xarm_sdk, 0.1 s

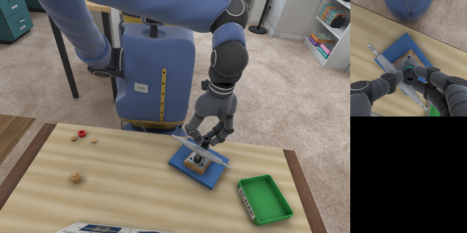R 573 193 136, -1 -1 -100, -25 97 0, 17, tips 0 -21 176, 15 19 178, -15 18 178. Camera 1000 58 625, -72 6 -69, 0 100 8
arm.set_servo_cartesian([573.4, 192.6, 136.1, -179.8, -0.7, -165.5])
arm.set_gripper_position(94)
arm.move_thumb(0.0, -20.6, 176.1)
arm.move_index(15.2, 19.5, 177.8)
arm.move_middle(-15.2, 18.1, 177.6)

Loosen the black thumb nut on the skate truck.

arm.set_servo_cartesian([574.4, 193.3, 137.2, -179.9, -0.7, -140.0])
arm.set_gripper_position(12)
arm.move_thumb(0.0, -10.1, 172.5)
arm.move_index(15.2, 10.8, 175.1)
arm.move_middle(-15.2, 10.4, 174.9)
